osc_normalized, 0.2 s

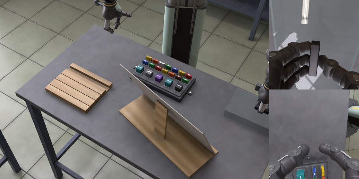R 284 -345 1031, -9 4 -100, -88 47 10, 15, tips 0 -17 145, 23 102 129, 0 15 146, -23 103 129. L 610 325 923, -5 5 -100, 90 -42 -7, 8, tips 0 13 143, 23 -12 146, 0 -13 146, -23 -13 146. Base. Camera 1553 -99 2075, -65 -8 -76, -11 99 -1

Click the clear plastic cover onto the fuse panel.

[0.000, 0.000, 0.000, 0.000, 0.000, 0.000, 0.76, 0.000, 0.000, 0.000, 0.000, 0.000, 0.000, 0.000, 0.000, 0.000, 0.000, 0.000, 0.000, 0.001, 0.001, 0.044, 0.000, 0.000, 0.000, 1.00, 0.000, -0.006, -0.003, 0.000, 0.006, -0.002, 0.000, 0.006, -0.002, 0.000, 0.006, -0.002, 0.000, 0.000, 0.000]
